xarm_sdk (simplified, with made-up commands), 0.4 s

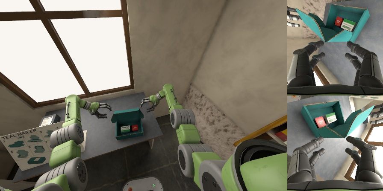R 629 -95 226, -3 72 -70, 30 67 68, 59, tips 19 -37 147, 18 37 146, -18 37 147, -18 -37 147. L 620 220 227, 3 -71 -70, -35 65 -67, 59, tips 18 38 146, 18 -37 147, -18 -37 147, -18 37 147. Base. Camera 116 -11 891, 70 -10 -71, -14 -99 0
right.set_servo_cartesian([628.5, -95.1, 226.3, 135.8, -13.5, 168.7])
right.set_gripper_position(395)
right.move_thumb(18.7, -37.4, 146.5)
right.move_index(18.4, 37.2, 146.5)
right.move_middle(-18.4, 37.3, 146.5)
right.move_ring(-18.4, -37.1, 146.9)
left.set_servo_cartesian([620.0, 219.9, 226.8, -136.2, -13.3, -164.1])
left.set_gripper_position(398)
left.move_thumb(18.2, 37.5, 146.5)
left.move_index(18.4, -37.5, 146.5)
left.move_middle(-18.4, -37.2, 146.6)
left.move_ring(-18.4, 37.4, 146.6)
base.move(0.0, 0.0, 0.0)

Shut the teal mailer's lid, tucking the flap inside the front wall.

right.set_servo_cartesian([623.6, -67.0, 223.2, 135.5, -12.3, 168.7])
right.set_gripper_position(397)
right.move_index(18.4, 37.4, 146.5)
right.move_middle(-18.4, 37.2, 146.3)
right.move_ring(-18.4, -37.4, 147.0)
left.set_servo_cartesian([615.8, 193.4, 223.8, -135.7, -12.3, -164.4])
left.set_gripper_position(400)
left.move_thumb(18.2, 37.4, 146.1)
left.move_index(18.4, -37.9, 146.5)
left.move_middle(-18.4, -37.9, 146.3)
left.move_ring(-18.4, 37.3, 146.3)
base.move(0.1, 0.0, 0.0)
